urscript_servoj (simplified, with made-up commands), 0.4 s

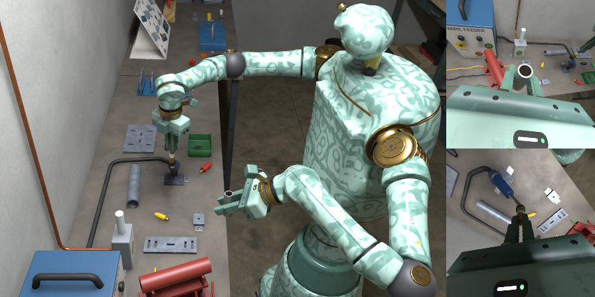R joints 88 19 -78 67 -141 119 141, 569 -126 224, 0 0 -100, -71 70 0, 8. L joints 52 70 -43 138 -151 71 24, 473 228 312, 76 -32 -57, -39 -92 0, 24. Torso joints 394. Base. Camera 634 945 1067, -17 -77 -62, -98 17 5
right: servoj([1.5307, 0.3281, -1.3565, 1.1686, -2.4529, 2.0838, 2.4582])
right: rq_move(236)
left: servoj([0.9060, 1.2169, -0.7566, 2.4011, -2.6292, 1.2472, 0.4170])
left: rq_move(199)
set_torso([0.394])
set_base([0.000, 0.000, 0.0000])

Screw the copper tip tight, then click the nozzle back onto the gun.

right: servoj([1.5397, 0.3283, -1.3755, 1.1710, -2.4320, 2.0696, 2.3623])
right: rq_move(210)
left: servoj([0.9061, 1.2176, -0.7560, 2.4015, -2.6283, 1.2470, 0.4170])
left: rq_move(222)
set_base([0.000, 0.000, 0.0001])
